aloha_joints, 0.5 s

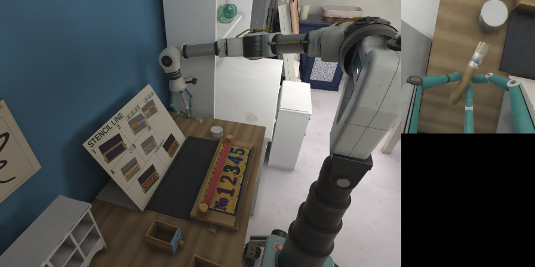R joints 75 29 -78 42 -103 94 116, 641 -272 60, -21 -5 -98, 22 97 -10, 19, tips 0 -21 199, 10 8 198, -10 8 198. Torso joints 411. Base. Camera 176 634 716, 32 -73 -60, -92 -39 -2
[1.301, 0.505, -1.366, 0.728, -1.795, 1.649, 2.021, 0.11, 0.000, -0.021, 0.199, 0.010, 0.008, 0.198, -0.010, 0.008, 0.198, 0.411, 0.000, 0.000, 0.000]

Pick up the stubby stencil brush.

[1.350, 0.551, -1.386, 0.980, -1.800, 1.706, 1.931, 0.02, 0.000, -0.011, 0.196, 0.012, 0.002, 0.197, -0.012, 0.002, 0.197, 0.411, 0.000, 0.000, 0.000]
